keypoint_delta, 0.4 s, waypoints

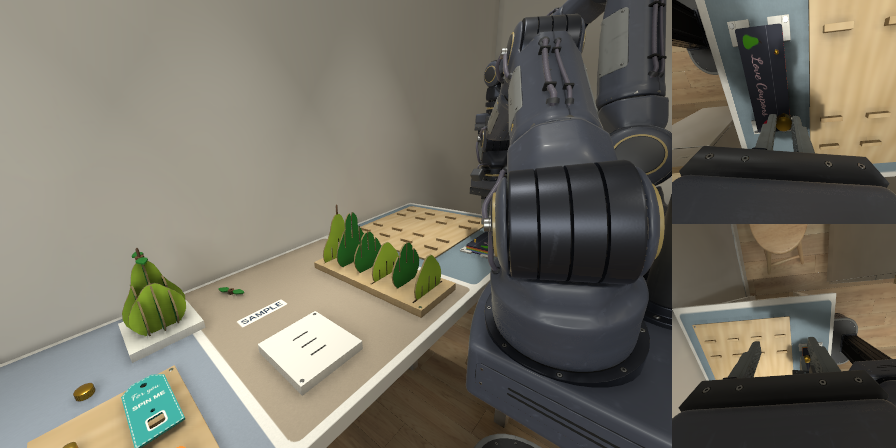R 472 137 937, 0 100 0, 67 0 -74, 67. L 407 299 796, 0 100 0, -52 0 85, 22. Base. Camera 343, -3 32 95, 100 8 0

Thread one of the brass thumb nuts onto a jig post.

R500500500500500499500500500 L500504499506500493494500511 B500500500
